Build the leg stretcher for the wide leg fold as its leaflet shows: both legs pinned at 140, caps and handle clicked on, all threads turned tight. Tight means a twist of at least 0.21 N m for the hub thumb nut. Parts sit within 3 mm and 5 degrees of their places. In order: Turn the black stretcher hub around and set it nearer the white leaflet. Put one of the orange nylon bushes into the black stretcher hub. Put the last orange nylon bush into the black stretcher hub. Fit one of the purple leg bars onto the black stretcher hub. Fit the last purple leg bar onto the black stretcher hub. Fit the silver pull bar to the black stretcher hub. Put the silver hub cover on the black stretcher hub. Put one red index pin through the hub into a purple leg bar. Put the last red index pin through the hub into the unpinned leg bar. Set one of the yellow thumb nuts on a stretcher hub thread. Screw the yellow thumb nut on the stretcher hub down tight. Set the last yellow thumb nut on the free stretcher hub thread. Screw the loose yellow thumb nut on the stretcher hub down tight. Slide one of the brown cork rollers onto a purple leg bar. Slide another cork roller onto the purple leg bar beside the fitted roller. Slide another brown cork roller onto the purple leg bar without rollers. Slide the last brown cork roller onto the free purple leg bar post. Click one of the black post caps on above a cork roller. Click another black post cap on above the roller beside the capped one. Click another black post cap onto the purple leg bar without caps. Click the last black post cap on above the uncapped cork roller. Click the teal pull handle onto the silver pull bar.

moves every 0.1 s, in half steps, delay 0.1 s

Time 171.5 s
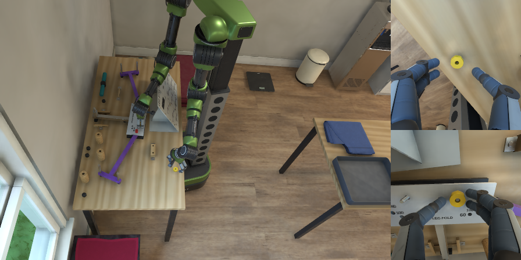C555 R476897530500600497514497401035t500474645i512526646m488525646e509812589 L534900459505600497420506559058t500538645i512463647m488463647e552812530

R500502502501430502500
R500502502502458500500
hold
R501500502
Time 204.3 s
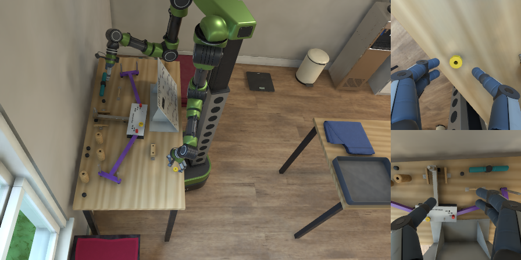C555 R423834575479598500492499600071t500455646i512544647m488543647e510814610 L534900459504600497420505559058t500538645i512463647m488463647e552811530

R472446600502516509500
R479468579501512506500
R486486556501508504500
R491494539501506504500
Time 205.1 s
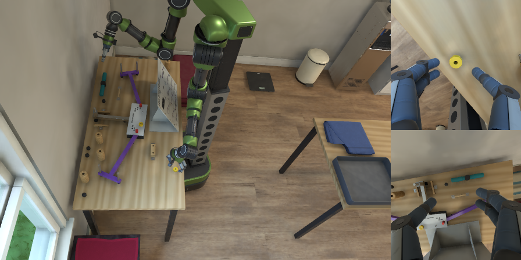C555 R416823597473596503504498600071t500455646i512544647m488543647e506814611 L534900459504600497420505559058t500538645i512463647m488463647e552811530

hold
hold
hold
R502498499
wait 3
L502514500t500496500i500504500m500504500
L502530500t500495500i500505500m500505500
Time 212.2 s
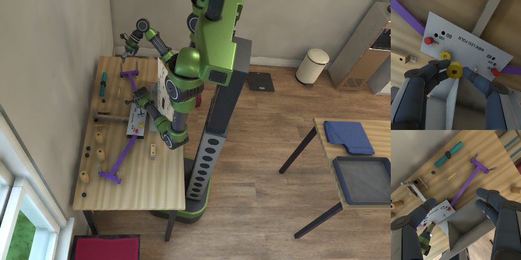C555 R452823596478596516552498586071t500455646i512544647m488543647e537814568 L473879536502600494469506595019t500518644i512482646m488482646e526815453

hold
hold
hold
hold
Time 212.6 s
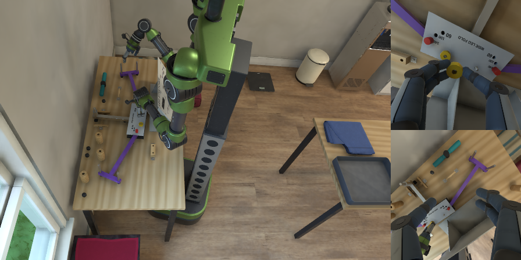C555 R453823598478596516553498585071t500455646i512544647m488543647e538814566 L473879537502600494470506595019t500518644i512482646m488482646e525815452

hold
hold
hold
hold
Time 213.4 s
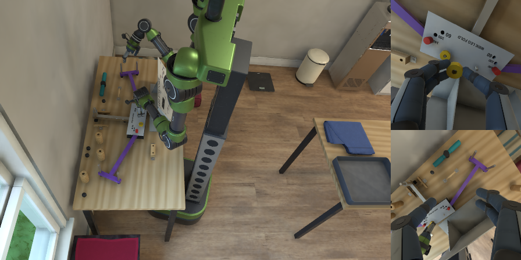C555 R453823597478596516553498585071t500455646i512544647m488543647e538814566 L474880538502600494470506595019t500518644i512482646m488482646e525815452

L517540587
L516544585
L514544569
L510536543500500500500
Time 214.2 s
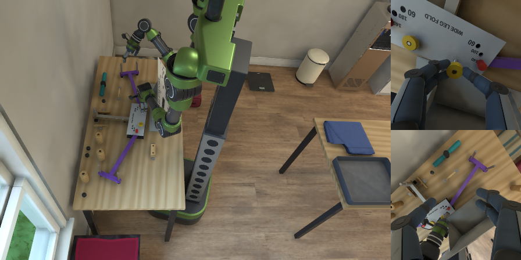C555 R453823597478596516553498585071t500455646i512544647m488543647e538814566 L477890555503600492470508595019t500518644i512482646m488482646e517813467

hold
hold
hold
L501500496500498500500
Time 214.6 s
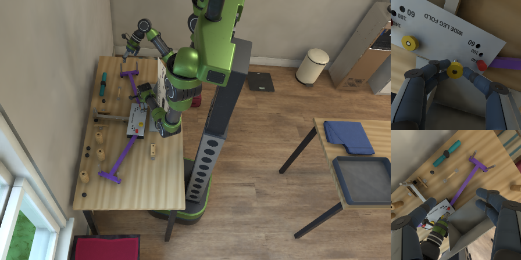C555 R453823597478596516553498585071t500455646i512544647m488543647e538814566 L477891555503600492470508595019t500518644i512483646m488483646e517813467

L501502496
L501506496
L499510496
L499512498
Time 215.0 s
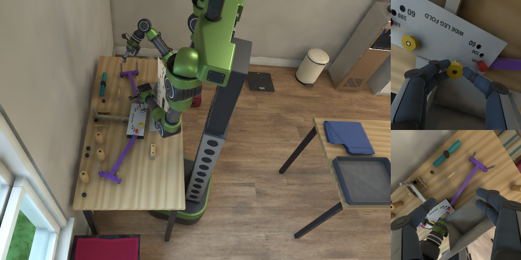C555 R453823597478596516553498585071t500455646i512544647m488543647e538814566 L476891555503600492469508595019t500518644i512483646m488483646e517813467

L499514498
L502514499
L501514498
L501514498
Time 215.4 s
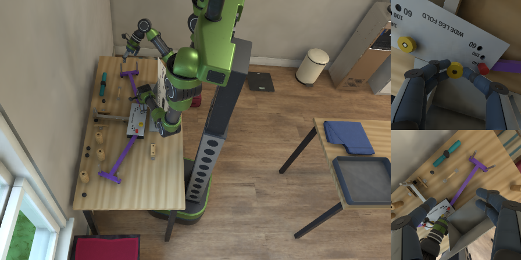C555 R453823597478596516553498585071t500455646i512544647m488543647e538814566 L476894555503600492469508595019t500518644i512483646m488483646e517813468

L501514498
L501514498500500500500
L501498498
hold
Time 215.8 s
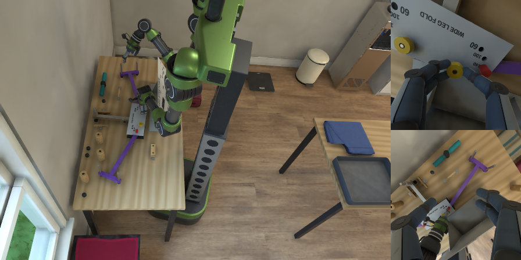C555 R453823597478596516553498585071t500455646i512544647m488543647e538814566 L476896555503600492469508595019t500519644i512483646m488483646e516813468

hold
hold
hold
hold
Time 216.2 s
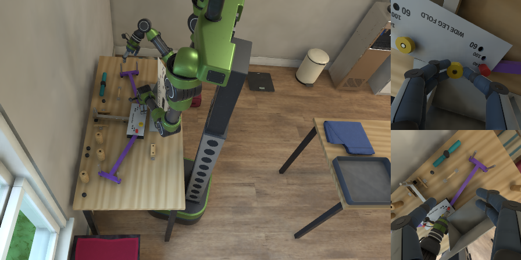C555 R453823597478596516553498585071t500455646i512544647m488543647e538814566 L476895555503600492469508595019t500519644i512483646m488483646e517813468

L502498499
hold
L504500499500502500500
L504504499
L502508499
L502510499
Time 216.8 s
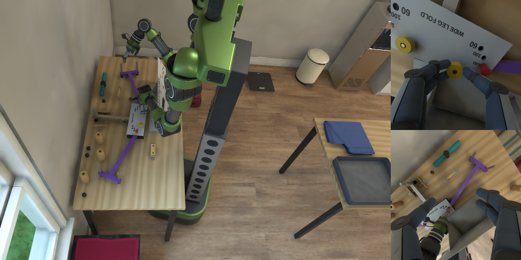C555 R453823597478596516553498585071t500455646i512544647m488543647e538814566 L476895555503600492470509595019t500519644i512483646m488483646e517813468

L502512499
L502512499
L502512499
hold
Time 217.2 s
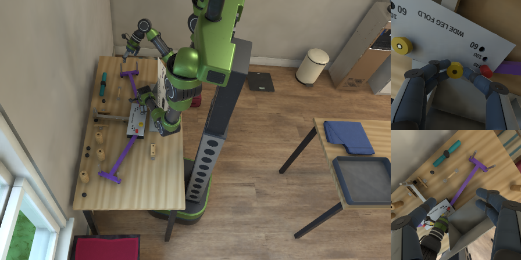C555 R453823597478596516553498585071t500455646i512544647m488543647e538814566 L476897555503600492470509595019t500519644i512483646m488483646e516813469

hold
L502498499
hold
hold
hold
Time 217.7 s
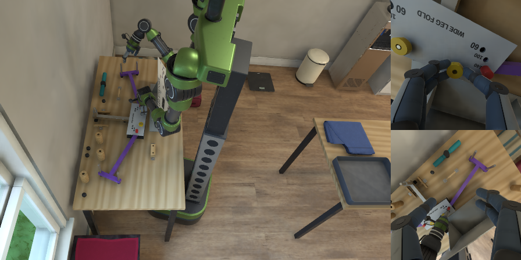C555 R453823597478596516553498585071t500455646i512544647m488543647e538814566 L476897555503600492470508595019t500518644i512483646m488483646e516813469

hold
hold
L502500501500502500500
L502500501500504500500
L502498501500512500500
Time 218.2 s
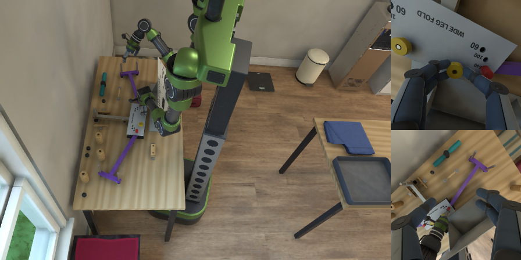C555 R453823597478596516553498585071t500455646i512544647m488543647e538814566 L476897555503600492471508595019t500518644i512483646m488483646e516813469

L502498501500520500500
L502500501500534500500t500473488i500527487m500526487
L502500501500548500500
L504500499499570498500
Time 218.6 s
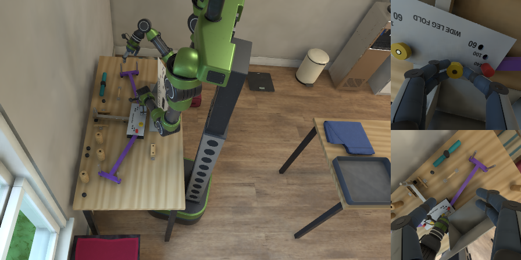C555 R453823597478596516553498585071t500455646i512544647m488543647e538814566 L477897555502600492482508598019t500518644i512483646m488483646e516813469

L504500499499590498500
L504500499499612498500
L504500499502626499500
L504500499502636499500
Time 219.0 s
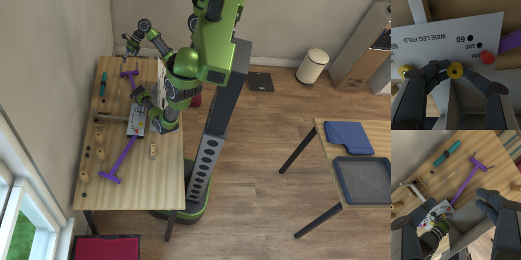C555 R453823597478596516553498585071t500455646i512544647m488543647e538814566 L477897555498600491530509595019t500519644i512483646m488483646e514812471

L503500497502640499500
L503500497500642500500
L503500497499642498500t500474488i500525488m500525488
L503500497499642498500
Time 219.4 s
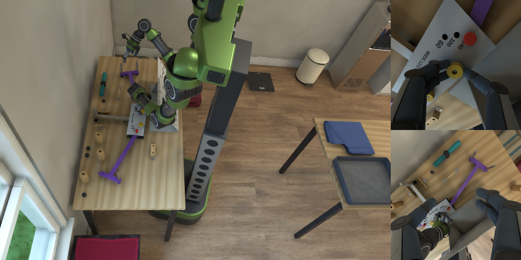C555 R453823597478596516553498585071t500455646i512544647m488543647e538814566 L477897554492600496587509548019t500519644i512483646m488483646e509810478

L501500496499640498500
L501500496500640500500
L501500496498640501500
L499500496499642502500
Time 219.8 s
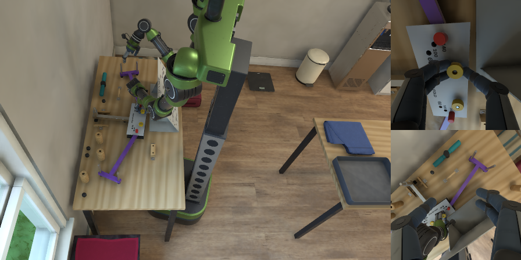C555 R453823597478596516553498585071t500455646i512544647m488543647e538814566 L477897554492600503596508475019t500519644i512483646m488483646e504805487

L499498496498642501500
L498500499498642501500
L498500499499640502500
L498500499501632502500
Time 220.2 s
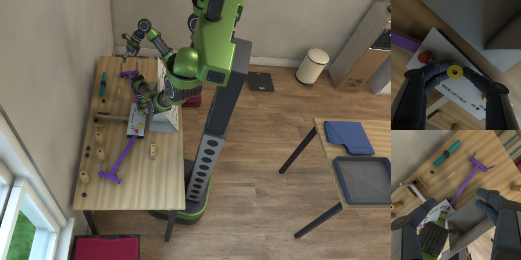C555 R453823597478596516553498585071t500455646i512544647m488543647e538814566 L477897554496600508552508415019t500519644i512483646m488483646e503802494

L498500499501620502500
L498498501501596502500
L500498500501572502500
L500500500501544504500
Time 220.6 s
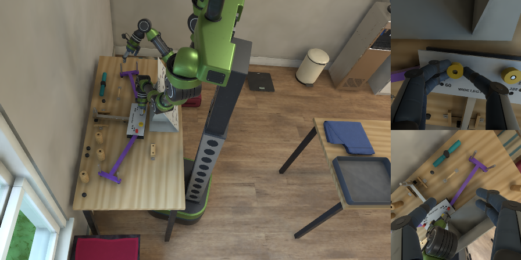C555 R453823597478596516553498585071t500455646i512544647m488543647e538814566 L476897554502600508493509401019t500519644i512483646m488483646e506802495

hold
hold
hold
hold
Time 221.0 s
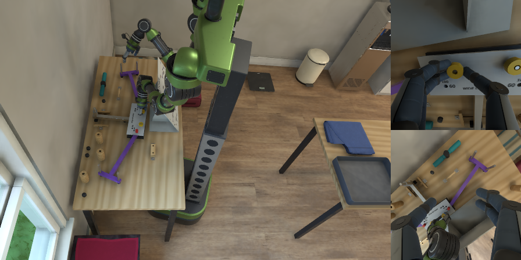C555 R453823597478596516553498585071t500455646i512544647m488543647e538814566 L476897554502600508479508403019t500519644i512483646m488483646e508803494

L500500500501498502500t500479491i500520491m500520491
L500498500501494502500t500493498i500507498m500507498
L500496500494488502500t500501500i500499500m500499500
L501494502488480503500t500502500i500498500m500498500
L500494500488466501500t500502500i500497500m500497500
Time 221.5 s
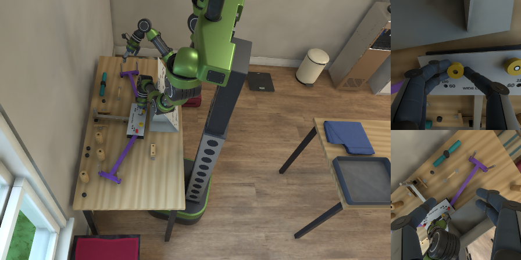C555 R453823597478596516553498585071t500455646i512544647m488543647e538814566 L476897554502600507481508402021t500521645i512482646m488482646e508803495

L502494499490450501500t500503500i500496500m500496500
L501494498496430501500t500505500i500494500m500494500
L503496497498410501500t500506500
L503496497500390500500t500503500
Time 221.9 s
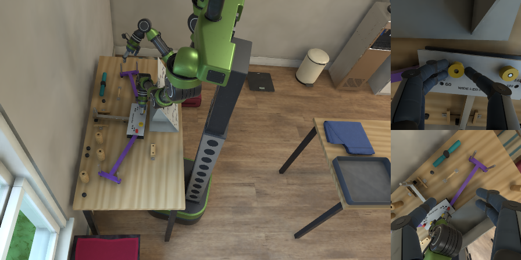C555 R453823598478596516553498585071t500455646i512544647m488543647e538814566 L476897554500600502504502400030t500525645i512478646m488478646e505799501

L503498497500376500500m500498500
L503498497500368500500t500499501
L503498497499364498500
L503498497499364498500
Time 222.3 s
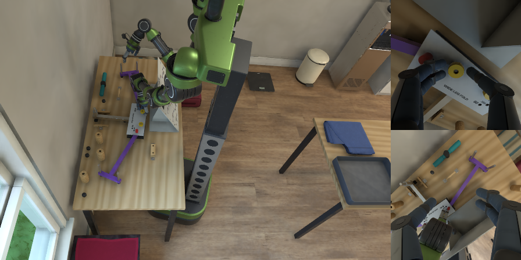C555 R453823597478596516553498585071t500455646i512544647m488543647e538814566 L477897554498600501562502422036t500528645i512475646m488475646e501798500

L502498499499362498500
L503498497499362498500
L504498499500362500500
L503498497500362500500
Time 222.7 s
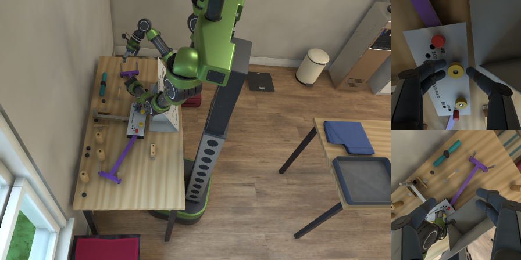C555 R453823597478596516553498585071t500455646i512544647m488543647e538814566 L477897555498600500599502485035t500527646i512475646m488474646e501803491

L502498499502362499500
L501498498502362499500
L502498499502364499500
L502498499502364499500
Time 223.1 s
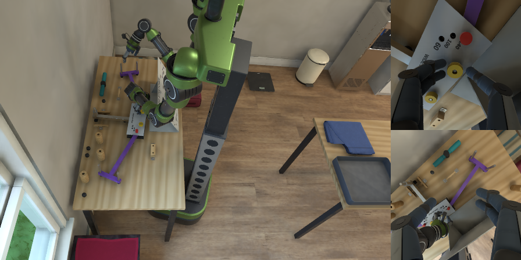C555 R453823597478596516553498585071t500455646i512544647m488543647e538814566 L477897555499600498582502557035t500527646i512475646m488474646e507809478

L502498499502364499500
L502500499502370501500
L502500499502382501500
L502502501502406501500
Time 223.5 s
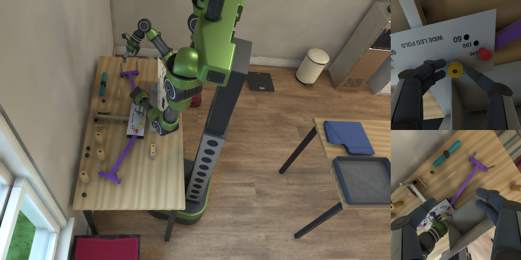C555 R453823597478596516553498585071t500455646i512544647m488543647e538814566 L477897554501600497522503598035t500527646i512475646m488474646e515813469

L501502502502432501500
L501502502502460501500
L502500499502480499500
hold
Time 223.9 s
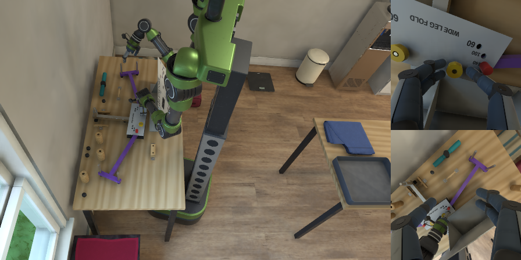C555 R453823597478596516553498585071t500455646i512544647m488543647e538814566 L476897555501600498478502598035t500527646i512475646m488474646e517813466

hold
hold
hold
L502500499500502500500t500494500i500507501m500508501
L501500498500506500500i500509501m500510501
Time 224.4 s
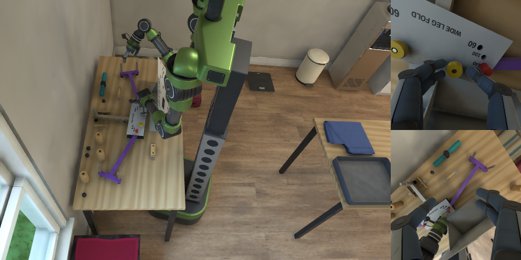C555 R453823597478596516553498585071t500455646i512544647m488543647e538814566 L477897555501600499475502597035t500527646i512475646m488474646e518813465

L501500498500512500500t500494500i500504500m500505500
L501498498500520500500t500494500m500505500
L502498499501534502500t500493498i500507498m500506498
L502498499500548500500t500484493i500515495m500514495
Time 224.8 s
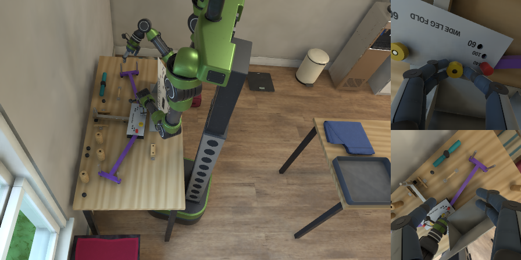C555 R453823597478596516553498585071t500455646i512544647m488543647e538814566 L477897555501600499480502598024t500521646i512479647m488481647e517813466

L502500499500570500500t500476488i500522492m500520491
L501498498500590500500t500479489i500519492m500518492
L501498498500610500500t500478490i500520493m500519493
L501498498502624499500t500477489i500521492m500520492
